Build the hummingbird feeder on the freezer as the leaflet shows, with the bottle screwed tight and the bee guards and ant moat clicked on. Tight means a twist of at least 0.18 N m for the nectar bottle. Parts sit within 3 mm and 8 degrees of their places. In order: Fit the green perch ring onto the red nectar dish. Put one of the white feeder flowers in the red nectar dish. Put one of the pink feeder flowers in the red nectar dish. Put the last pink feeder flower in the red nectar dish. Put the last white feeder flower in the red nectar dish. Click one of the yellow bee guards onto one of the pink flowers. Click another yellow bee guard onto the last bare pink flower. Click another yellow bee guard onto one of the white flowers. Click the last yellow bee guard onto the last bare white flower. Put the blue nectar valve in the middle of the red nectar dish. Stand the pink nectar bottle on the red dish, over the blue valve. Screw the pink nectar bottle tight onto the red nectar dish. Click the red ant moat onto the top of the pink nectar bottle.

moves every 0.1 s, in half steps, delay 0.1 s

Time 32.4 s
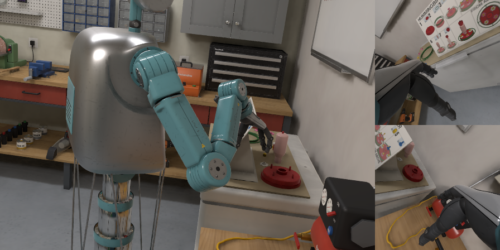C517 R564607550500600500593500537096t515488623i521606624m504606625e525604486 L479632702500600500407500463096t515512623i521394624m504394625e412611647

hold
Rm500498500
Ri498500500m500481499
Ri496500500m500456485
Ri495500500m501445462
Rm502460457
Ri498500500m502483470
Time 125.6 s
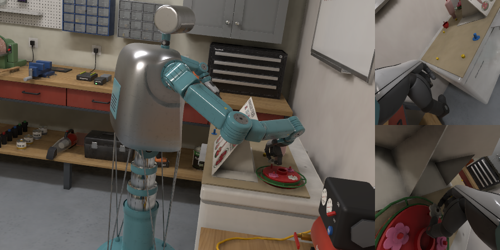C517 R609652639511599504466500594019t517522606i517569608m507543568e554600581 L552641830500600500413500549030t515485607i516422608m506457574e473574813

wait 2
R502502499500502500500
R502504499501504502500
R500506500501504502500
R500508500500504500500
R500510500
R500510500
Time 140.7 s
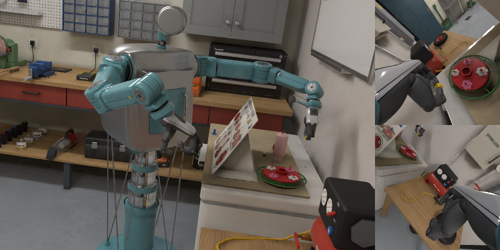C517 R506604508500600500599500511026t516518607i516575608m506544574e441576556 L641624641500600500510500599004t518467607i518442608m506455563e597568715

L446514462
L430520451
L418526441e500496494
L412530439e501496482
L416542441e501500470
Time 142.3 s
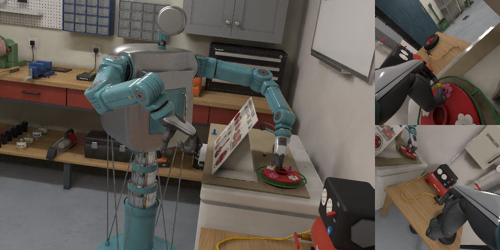C517 R506604508500600500599500511026t516518607i516575608m506544574e441576556 L607652617500600500511500599004t518467607i518442608m506455563e596576705

L502510500500498502500i505520485
L502512500t502479488i505521485
L500512500500500500500t502479488
L500512500
L500510500
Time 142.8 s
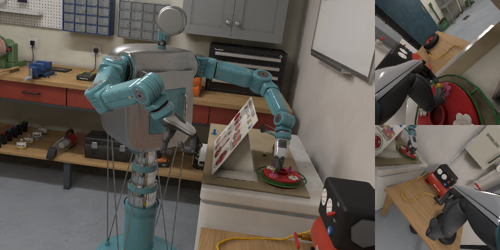C517 R506604508500600500599500511026t516518607i516575608m506544574e441576556 L607654617500600500511500599004t518467607i518442608m506455563e596578705

L500510500
L500508500
hold
L500500500
hold
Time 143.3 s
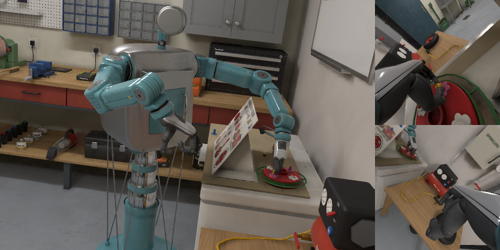C517 R506604509501600500599500511026t516518607i516575608m506544574e441576556 L607656617500600500511500599004t518467607i518442608m506455563e595579704

hold
hold
hold
hold
L500504500t503473482i507526478
L500508502t503472480i507527476
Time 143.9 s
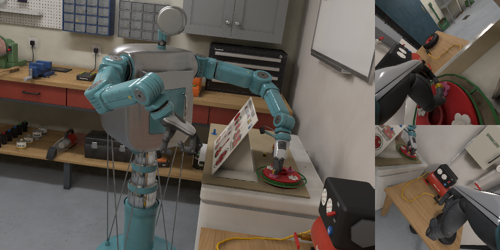C517 R506604508500600500599500511026t516518607i516575608m506544574e441576556 L607656617500600500511500599004t518467607i518442609m506455563e595579704

L500512502t503471480
L500516502
L500522502
L500526502
L500530502t504471479i507528478
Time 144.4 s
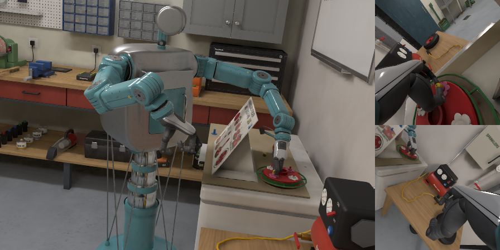C517 R506603509501600500599499511026t516518607i516575608m506544574e441576556 L607656617500600499510501599003t518467607i518442608m506455563e595580704

L502502498500500500500
L502502500502500500500
hold
hold
hold
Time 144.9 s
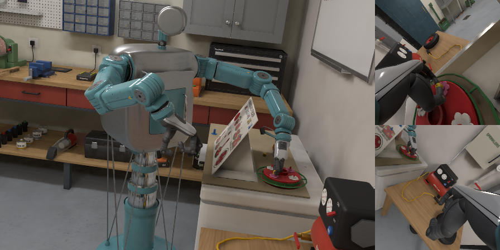C517 R506604508500600500599500511026t516518607i516575608m506544574e441577555 L608656617500600499510501599003t518467607i518441609m506455563e595580704

hold
L500500500500500500500
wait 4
Lt502482490i504518489
Lt500498499i500502499
Lt500501500i500499500
Lt500502500i500498500
Lt500502500i500498500
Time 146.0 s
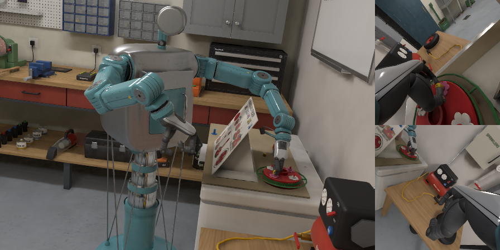C517 R506604508500600500599500511026t516518607i516575608m506544574e441576556 L608656617500600499510501599005t518468607i518440609m506455563e595580704

Lt500503500i499498500
Lt500508501i499491499m500501504
Lt499509500i499490498m500500506
Lt499505500i499493499m500500506
Lt499501499m500500506
L500492502m500501505
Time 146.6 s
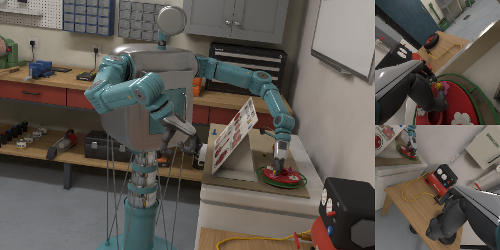C517 R506604508500600500599500511026t516518607i516575608m506544574e441576556 L608656617500600499510501599019t517477608i517430608m506456568e595580704

L500478504502498500500
L505458514502494500500m500500502
L511440530500488502500i500501500
L522430549500484502500
L529430565500482502500
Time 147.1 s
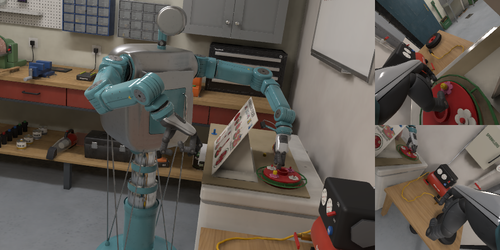C517 R506604508501600500599500511026t516518607i516575608m506544574e441576556 L609647620500600500506500600018t517477607i517430608m506457574e596574709

L533434575500480504500e497458578
L533442583502478504500e491468582
L533448587502478504500e485478585
L534456591500480504500
L532462595500480504500
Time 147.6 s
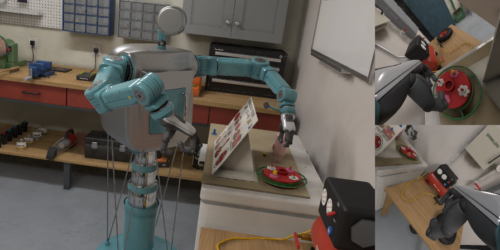C517 R506604508501600500599499511026t516518607i516575608m506544574e441576556 L617631641497600500487500599018t517477607i517430608m506456574e595565731

L530470599500478504500
L526478601500478502500
L524486603502478502500
L522494603502478502500
L520502603500478500500
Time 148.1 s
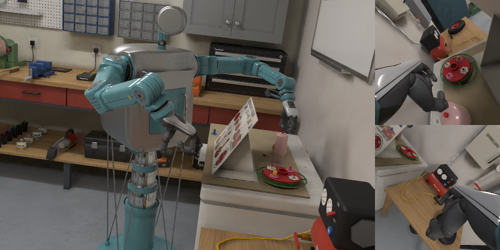C517 R506604508501600500599499511026t516518607i516575608m506544574e441576556 L625623667495600499467500594018t517477607i517430608m506456574e586567753

L518510603500478500500
L516518603502476500500
L512526604502476498500e444522552
L510534600502476498500e446522548
L510542596502478498500e451520538
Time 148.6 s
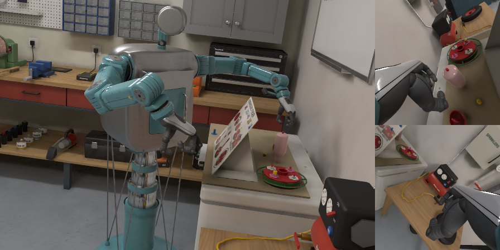C517 R506604508501600500599499511026t516518607i516575608m506544574e441577556 L629627695496600498447499585018t517477607i517430608m506456574e572572770

L508552592504478498500e453514534
L505562586504476496500e457512528
L503572578502474498500e465510521
L504578564502476498500
L504584548502478498500
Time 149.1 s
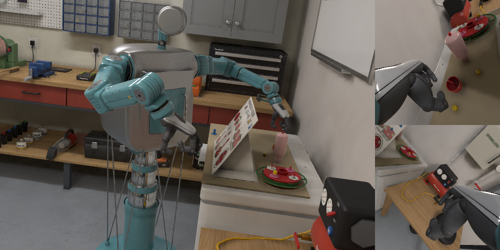C517 R506603508501600500599499511026t516518607i516575608m506544574e441576556 L631641719498600499430500571018t517477607i517430608m506456574e560576779

L501576530502480498500
L501560516502486500500
L500538506500492500500
L500516500500496500500
L500504500
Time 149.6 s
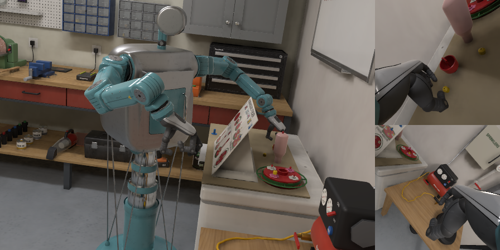C517 R506604508500600500599500511026t516518607i516575608m506544574e441577556 L632659727499600500420499560018t517477607i517430608m506456574e562575778

hold
L500500500
L500504498
L500514498500500498500
L500524498e518492489
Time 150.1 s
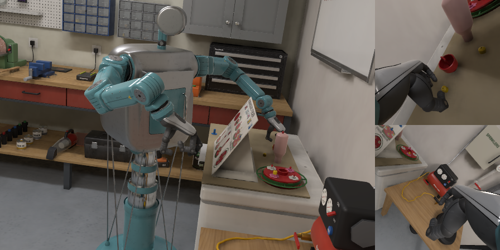C517 R506604508500600500599500511026t516518607i516575608m506544574e441576556 L632660727499600500420499559018t517477607i517430608m506456574e563575778

L498528498e523490485
L500524498e520490487
L500518500
L500512500
L500506500
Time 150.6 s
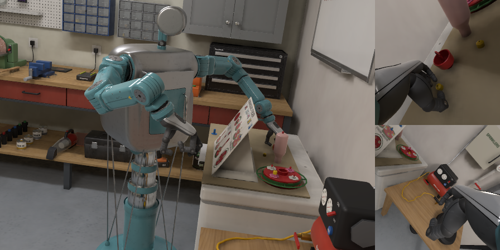C517 R506604508500600500599500511026t516518607i516575608m506544574e441577555 L631666726500600500419500559018t517477607i517430608m506456574e567574775

hold
hold
Lt501495500i501505500
hold
Li501506500
Lt500498500i500505500
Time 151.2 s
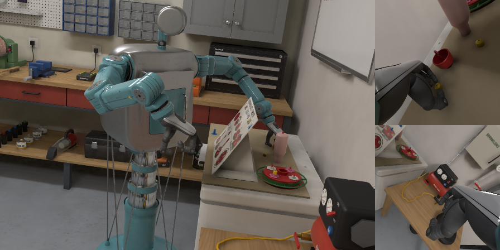C517 R506604508500600500599500511026t516518607i516575608m506544574e441577555 L632667726500600500419500559012t518473607i518435608m506456574e567574774

Lt500498500i501505500
Lt500498500i501506500
Lt500497500i501506500
Lt500496500i500506500
Lt500499498i500502498
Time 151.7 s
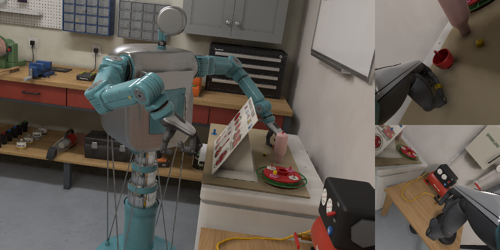C517 R506604508500600500599500511026t516518607i516575608m506544574e441577555 L632667726500600500419500559005t518470607i519442609m506456574e567574774

Lt501495497i501505496m500500498
Lt501491495i502508494m500500497
Lt501491496m500500497
L500496500t500490496i502511495m500500497
L500486500m500500497
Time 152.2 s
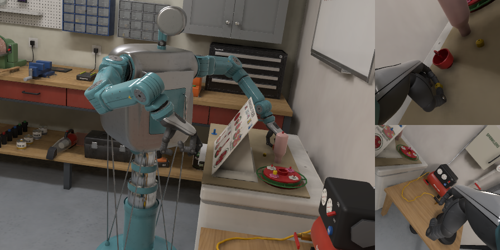C517 R506604508500600500599500511026t516518607i516575608m506544574e441577555 L632667726500600500419500559003t518468606i519442608m507456571e567574774

L502470496500504500500i501511494m500500497
L504454488500510500500t501491495m500500497
L511442474500514500500
L520436453500520500500m500500497
L527436433500526500500
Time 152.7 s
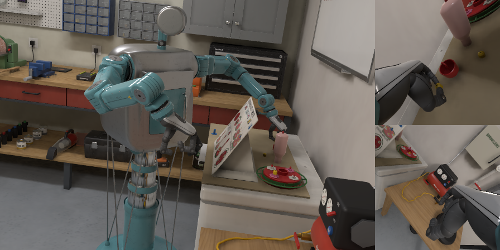C517 R506604509501600500599500511026t516518607i516575608m506544574e441577555 L633656722500600500424500565003t518468607i518442609m507456567e565572776

L531444421500530500500
L533454413500532500500m500499498
L530462409500532500500
L528468405500530500500
L526474403500528500500
